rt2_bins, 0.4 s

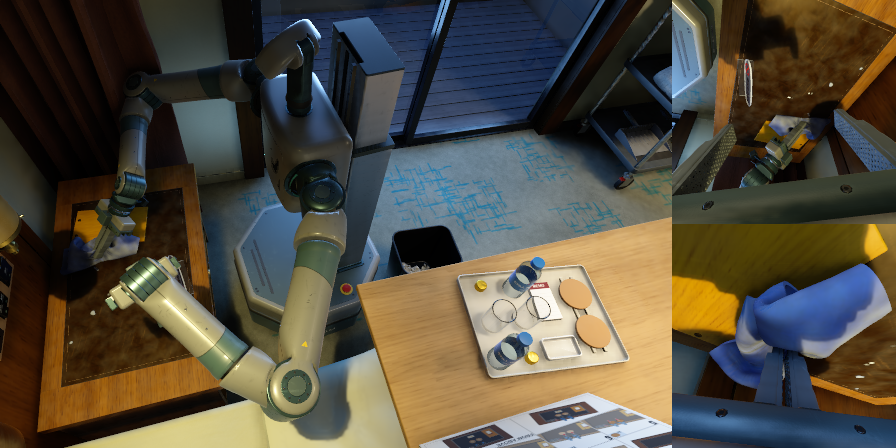R 684 -74 522, 63 28 -73, -40 92 0, 4. L 523 229 782, 17 -48 -86, 94 35 0, 128. Base. Camera 345 797 1769, -28 -49 -83, -92 37 9

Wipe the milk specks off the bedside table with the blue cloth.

0 141 147 127 128 128 128 253 128 128 128 128 128 128 1 128 128 128
